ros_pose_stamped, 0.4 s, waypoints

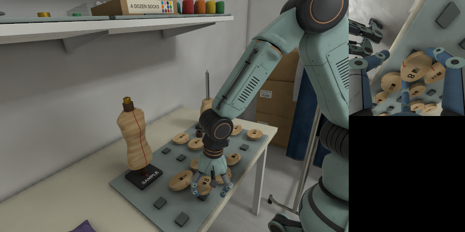R 250 292 75, 10 1 -99, 97 20 10, 85, tips 0 -48 147, 47 22 147, -48 22 147. Base. Camera -63 650 569, 72 -55 -41, -64 -76 -10
pose: {position: {x: 0.2496, y: 0.2919, z: 0.0751}, orientation: {x: 0.630, y: 0.775, z: 0.037, w: 0.034}}
gripper: {position: 0.0854}
thumb: {thumb_x: 0.0000, thumb_y: -0.0476, thumb_z: 0.1469}
index: {index_x: 0.0468, index_y: 0.0223, index_z: 0.1468}
middle: {middle_x: -0.0475, middle_y: 0.0225, middle_z: 0.1465}
base: {forward: 0.0000, left: 0.0000, turn_left: 0.000}

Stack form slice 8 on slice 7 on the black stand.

pose: {position: {x: 0.3280, y: 0.1986, z: 0.1724}, orientation: {x: 0.632, y: 0.770, z: 0.068, w: 0.057}}
gripper: {position: 0.0710}
thumb: {thumb_x: 0.0000, thumb_y: -0.0475, thumb_z: 0.1469}
index: {index_x: 0.0337, index_y: 0.0196, index_z: 0.1460}
middle: {middle_x: -0.0352, middle_y: 0.0200, middle_z: 0.1459}
base: {forward: -0.0001, left: 0.0001, turn_left: 0.000}
